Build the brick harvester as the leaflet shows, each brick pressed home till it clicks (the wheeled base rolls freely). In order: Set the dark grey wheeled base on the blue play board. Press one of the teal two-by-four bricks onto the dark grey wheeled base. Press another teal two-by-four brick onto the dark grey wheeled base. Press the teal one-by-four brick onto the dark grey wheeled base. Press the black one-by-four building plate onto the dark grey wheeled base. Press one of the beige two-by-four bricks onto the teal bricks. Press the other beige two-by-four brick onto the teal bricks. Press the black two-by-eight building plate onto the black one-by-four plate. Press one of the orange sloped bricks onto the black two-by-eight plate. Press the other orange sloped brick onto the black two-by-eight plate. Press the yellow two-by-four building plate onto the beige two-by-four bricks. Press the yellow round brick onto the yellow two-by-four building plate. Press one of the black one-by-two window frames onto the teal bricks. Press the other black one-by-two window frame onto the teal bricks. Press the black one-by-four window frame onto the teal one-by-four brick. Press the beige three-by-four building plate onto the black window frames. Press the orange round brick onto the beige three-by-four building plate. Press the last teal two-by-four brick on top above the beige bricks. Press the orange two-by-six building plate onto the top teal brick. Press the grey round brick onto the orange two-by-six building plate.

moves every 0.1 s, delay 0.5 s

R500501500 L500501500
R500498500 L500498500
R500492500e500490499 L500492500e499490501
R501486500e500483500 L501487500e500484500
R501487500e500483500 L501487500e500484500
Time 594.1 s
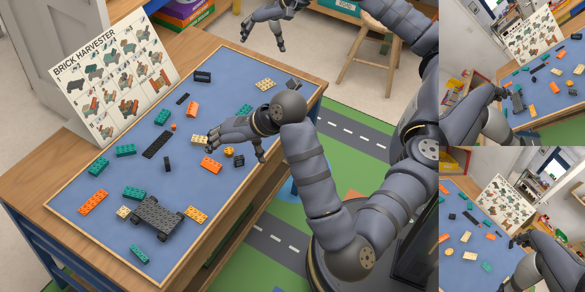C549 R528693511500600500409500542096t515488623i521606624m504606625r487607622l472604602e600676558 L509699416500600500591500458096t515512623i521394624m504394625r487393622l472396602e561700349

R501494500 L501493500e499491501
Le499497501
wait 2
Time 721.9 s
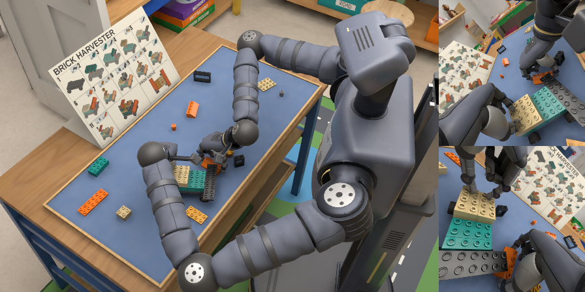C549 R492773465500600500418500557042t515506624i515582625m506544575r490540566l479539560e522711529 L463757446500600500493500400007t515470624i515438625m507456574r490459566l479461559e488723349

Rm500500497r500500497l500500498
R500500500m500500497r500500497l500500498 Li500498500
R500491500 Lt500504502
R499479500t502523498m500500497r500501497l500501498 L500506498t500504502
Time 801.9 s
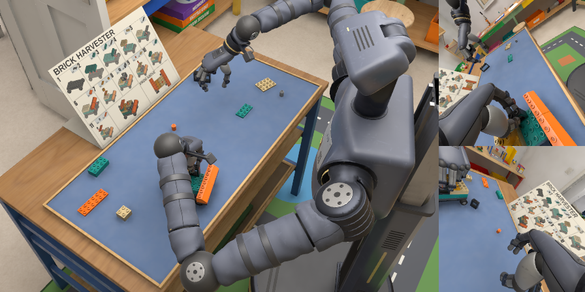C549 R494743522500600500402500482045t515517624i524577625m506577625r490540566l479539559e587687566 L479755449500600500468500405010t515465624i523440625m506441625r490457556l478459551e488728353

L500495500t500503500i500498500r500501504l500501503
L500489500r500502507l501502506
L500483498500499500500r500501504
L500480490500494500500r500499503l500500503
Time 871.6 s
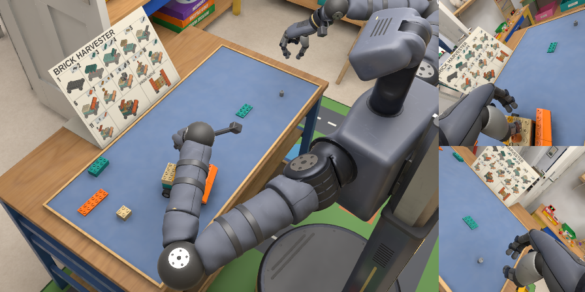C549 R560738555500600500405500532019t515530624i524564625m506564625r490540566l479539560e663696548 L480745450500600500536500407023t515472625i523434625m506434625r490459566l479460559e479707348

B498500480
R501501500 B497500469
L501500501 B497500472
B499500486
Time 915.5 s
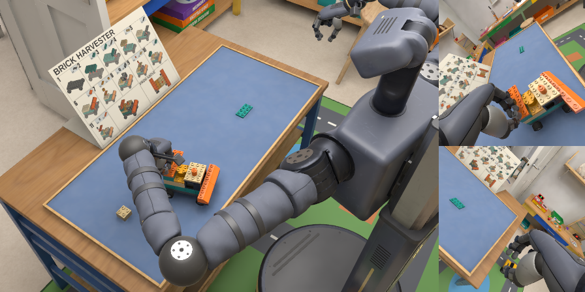C549 R588731571501600500409501542019t515530624i524564625m506564625r490540566l479539560e684697534 L459749442501600500475501403005t514464623i524442625m507446625r489457556l478458551e481700347

L499501499t500502500i501498500m500498500
Lt500503500i500497500m500496500
L500500500t500504500i500497500m500495500
L500498500i499496500m500490500r500500503l501502502
L500495500i499498500m500493500r500501504l500501503
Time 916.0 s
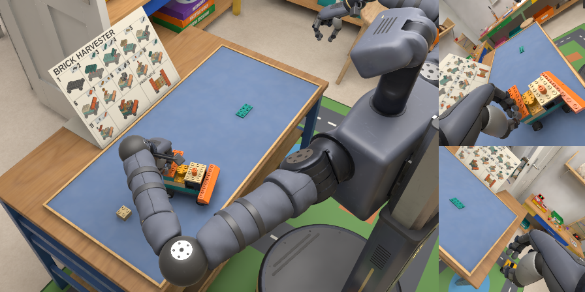C549 R588731571501600500409501542019t515530624i524564625m506564625r490540566l479539560e684697534 L459749441501600500475501403006t514465624i524441625m507446625r489457556l478458551e481700347

L500486500t501501500r500502507l501502505
L500480500r500501504l500501503
L500486499r500499503l501502503
Lr500500502l501501503
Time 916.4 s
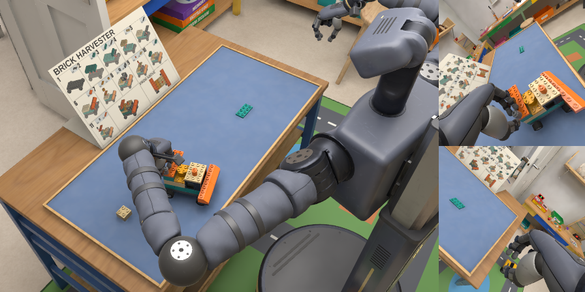C549 R588731571501600500409501542019t515530624i524564625m506564625r490540566l479539560e684697534 L459749441501600500475500403014t514469624i525437625m506442625r489457556l478458551e481700347

L500501500
Lr500500502
L500501498t500505501i500495500m500495500r500500502l500499501
L497500490500496500500t500514501i500487500m500487500
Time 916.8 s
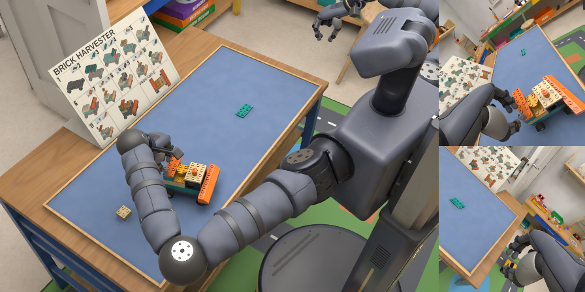C549 R588731571501600500409501542019t515530624i524564625m506564625r490540566l479539560e684697534 L459742441501600500475501403019t515470624i524436625m507436625r490459562l478461556e481700347

L493500478500491500500t500521500i500479500m500479500r500501501
L489500463500486500500t500521500i500480500m500480500
L486499451499483500500e534471469
L484498444499480501500e540472469
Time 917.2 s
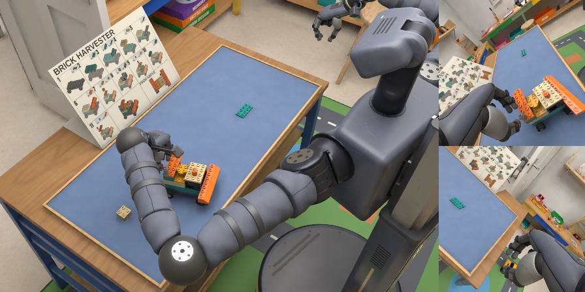C549 R588731571501600500409501542019t515530624i524564625m506564625r490540566l479539560e684697534 L459741441501600500475501403020t515470624i524436625m507436625r490459565l479462559e481699347

L482498443500478501500
L483501446500479500500
L485505452500483500500
L491512471500490500500
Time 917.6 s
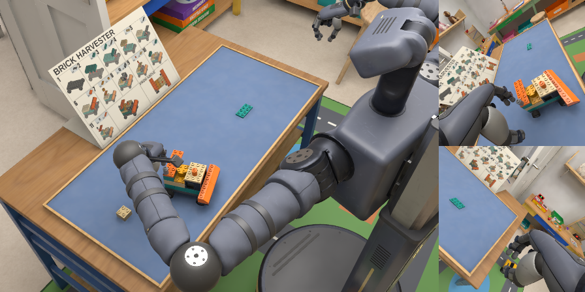C549 R588731571501600499409501542019t515530624i524564625m506564625r490540566l479539560e684697534 L455741429501600500491500400063t515492625i524413626m507414625r490460566l478461559e487692339

L497517490499496500500
L499513499
hold
hold
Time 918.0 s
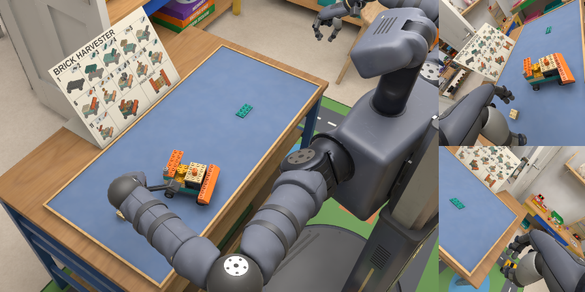C549 R588731571501600500409501542019t515530624i524564625m506564625r490540566l479539560e684697534 L447740405500600500522500402070t515496625i524411625m507411625r490460566l478461559e505681328

hold
hold
hold
hold
